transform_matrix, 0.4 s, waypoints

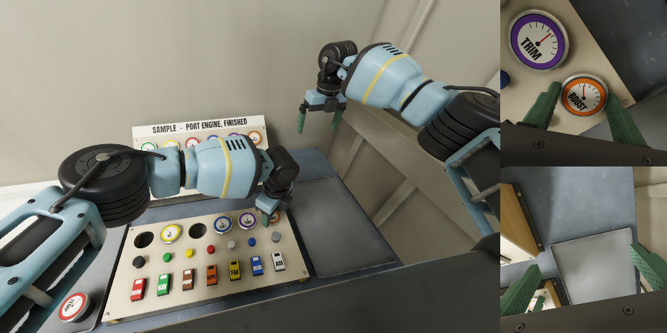R 605 -343 1092, 1 0 -100, -1 -100 0, 110. L 407 -141 930, 0 0 -100, 64 -77 0, 56. Base. Head -11 44. Camera 118 -16 1429, 71 -14 -69, -20 -98 0
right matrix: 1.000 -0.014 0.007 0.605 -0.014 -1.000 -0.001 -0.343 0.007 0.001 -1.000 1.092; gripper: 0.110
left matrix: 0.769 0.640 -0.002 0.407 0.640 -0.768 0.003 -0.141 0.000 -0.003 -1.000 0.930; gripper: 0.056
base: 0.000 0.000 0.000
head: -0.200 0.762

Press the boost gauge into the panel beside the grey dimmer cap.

right matrix: 1.000 -0.013 0.010 0.605 -0.013 -1.000 0.003 -0.342 0.010 -0.003 -1.000 1.090
left matrix: 0.763 0.646 -0.005 0.407 0.647 -0.763 0.003 -0.141 -0.002 -0.005 -1.000 0.930; gripper: 0.067
head: -0.200 0.761
